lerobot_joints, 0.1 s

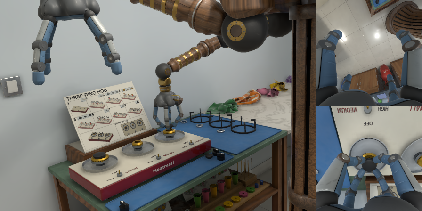R joints 48 83 -109 107 77 -74 38, 627 -214 144, 0 -1 -100, 91 41 0, 40, tips 0 -29 178, 30 0 178, 0 31 178, -30 0 178. L joints -6 113 72 116 -118 -96 -25, 359 625 580, 0 0 -100, 0 -100 0, 195, tips 0 110 179, 110 0 179, 0 -110 179, -110 0 179. Torso joints 444. Base. Camera -171 1145 661, 51 -82 -25, -86 -51 -10
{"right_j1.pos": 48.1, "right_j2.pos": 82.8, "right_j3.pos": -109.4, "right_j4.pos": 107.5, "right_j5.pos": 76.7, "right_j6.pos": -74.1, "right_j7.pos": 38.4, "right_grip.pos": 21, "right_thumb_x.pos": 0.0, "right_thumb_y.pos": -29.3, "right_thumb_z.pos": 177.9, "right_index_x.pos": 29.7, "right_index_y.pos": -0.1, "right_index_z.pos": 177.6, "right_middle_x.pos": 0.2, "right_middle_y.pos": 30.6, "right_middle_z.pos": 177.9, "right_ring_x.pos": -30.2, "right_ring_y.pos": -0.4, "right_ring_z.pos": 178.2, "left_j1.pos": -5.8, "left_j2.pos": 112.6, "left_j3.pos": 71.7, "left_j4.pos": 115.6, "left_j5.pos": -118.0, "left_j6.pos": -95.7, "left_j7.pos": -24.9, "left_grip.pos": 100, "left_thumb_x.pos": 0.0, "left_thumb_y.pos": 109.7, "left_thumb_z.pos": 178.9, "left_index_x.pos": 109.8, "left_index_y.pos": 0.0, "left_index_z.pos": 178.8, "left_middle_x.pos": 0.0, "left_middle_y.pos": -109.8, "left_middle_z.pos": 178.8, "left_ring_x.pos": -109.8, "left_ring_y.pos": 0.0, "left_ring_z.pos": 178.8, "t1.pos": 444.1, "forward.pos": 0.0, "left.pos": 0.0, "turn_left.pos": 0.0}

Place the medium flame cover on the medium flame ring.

{"right_j1.pos": 48.0, "right_j2.pos": 82.6, "right_j3.pos": -109.5, "right_j4.pos": 107.2, "right_j5.pos": 76.5, "right_j6.pos": -74.0, "right_j7.pos": 38.3, "right_grip.pos": 13, "right_thumb_x.pos": 0.0, "right_thumb_y.pos": -20.7, "right_thumb_z.pos": 174.1, "right_index_x.pos": 17.3, "right_index_y.pos": 0.1, "right_index_z.pos": 171.9, "right_middle_x.pos": 0.0, "right_middle_y.pos": 17.3, "right_middle_z.pos": 172.0, "right_ring_x.pos": -16.9, "right_ring_y.pos": -0.4, "right_ring_z.pos": 172.2, "left_j1.pos": -5.8, "left_j2.pos": 112.6, "left_j3.pos": 71.7, "left_j4.pos": 115.6, "left_j5.pos": -118.0, "left_j6.pos": -95.7, "left_j7.pos": -24.9, "left_grip.pos": 100, "left_thumb_x.pos": 0.0, "left_thumb_y.pos": 109.7, "left_thumb_z.pos": 178.9, "left_index_x.pos": 109.8, "left_index_y.pos": 0.0, "left_index_z.pos": 178.8, "left_middle_x.pos": 0.0, "left_middle_y.pos": -109.8, "left_middle_z.pos": 178.8, "left_ring_x.pos": -109.8, "left_ring_y.pos": 0.0, "left_ring_z.pos": 178.8, "t1.pos": 444.1, "forward.pos": 0.0, "left.pos": 0.1, "turn_left.pos": 0.0}
